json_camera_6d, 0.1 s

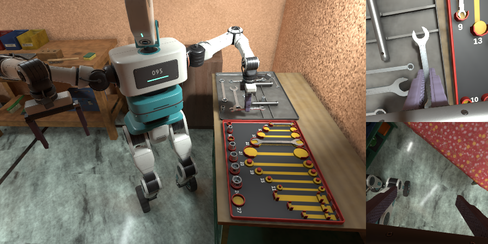R -415 57 811, 5 78 62, -90 31 -31, 128. L 349 -75 1235, 10 78 62, -7 63 -78, 12. Base. Camera 787, -5 -78 -63
{"right": {"position": [-0.415, 0.057, 0.811], "rotation": [0.429, 0.547, -0.719, -0.902, 0.306, -0.305], "gripper": 0.128}, "left": {"position": [0.349, -0.075, 1.235], "rotation": [0.992, -0.035, -0.119, -0.071, 0.627, -0.776], "gripper": 0.012}, "base": [0.000, 0.000, 0.000]}

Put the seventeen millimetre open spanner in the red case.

{"right": {"position": [-0.415, 0.057, 0.811], "rotation": [0.429, 0.547, -0.719, -0.902, 0.307, -0.305], "gripper": 0.128}, "left": {"position": [0.352, -0.095, 1.210], "rotation": [0.976, 0.041, -0.212, -0.191, 0.622, -0.759], "gripper": 0.000}, "base": [0.000, 0.000, 0.000]}
